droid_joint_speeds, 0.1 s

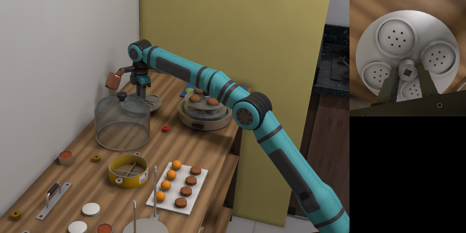R joints 34 42 43 0 95 -64, 872 -548 54, 0 0 -100, -50 87 0, 31. Camera 660 1252 1019, 3 -86 -50, -100 -5 3

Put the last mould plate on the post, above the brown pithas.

[0.04, -0.18, -0.05, -0.04, 0.22, 0.00, 0.80]
